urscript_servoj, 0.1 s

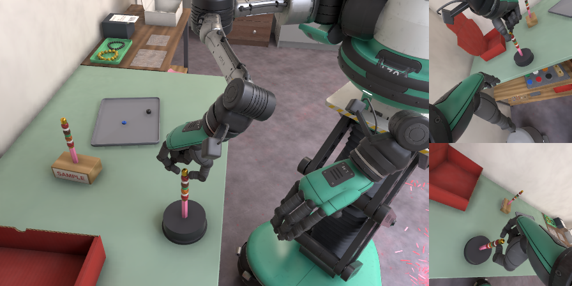R joints 94 32 -93 93 58 -108 124, 540 -164 152, 0 0 -100, 40 -92 0, 8, tips 17 30 106, 18 63 108, 7 44 65, -10 42 57, -22 41 52. L joints 60 46 -61 127 47 -76 41, 437 52 147, 1 -1 -100, -86 51 -1, 96, tips 15 12 123, 21 -106 124, 4 -106 125, -13 -107 122, -28 -104 102. Torso joints 263. Camera 829 191 617, -55 -54 -64, -72 69 5
servoj([1.6424, 0.5510, -1.6256, 1.6292, 1.0194, -1.8931, 2.1700]) # right
rq_move(233) # right
set_thumb([0.017, 0.030, 0.106]) # right
set_index([0.018, 0.063, 0.108]) # right
set_middle([0.007, 0.044, 0.065]) # right
set_ring([-0.010, 0.042, 0.057]) # right
set_little([-0.022, 0.041, 0.052]) # right
servoj([1.0452, 0.8045, -1.0608, 2.2133, 0.8156, -1.3351, 0.7163]) # left
rq_move(0) # left
set_thumb([0.015, 0.012, 0.123]) # left
set_index([0.021, -0.106, 0.124]) # left
set_middle([0.004, -0.106, 0.125]) # left
set_ring([-0.013, -0.107, 0.122]) # left
set_little([-0.028, -0.104, 0.102]) # left
set_torso([0.263])

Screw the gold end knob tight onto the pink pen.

servoj([1.6438, 0.5580, -1.6279, 1.6394, 1.0137, -1.8826, 2.1540]) # right
rq_move(231) # right
set_index([0.017, 0.063, 0.108]) # right
set_middle([0.007, 0.044, 0.071]) # right
set_ring([-0.010, 0.041, 0.062]) # right
set_little([-0.021, 0.040, 0.056]) # right
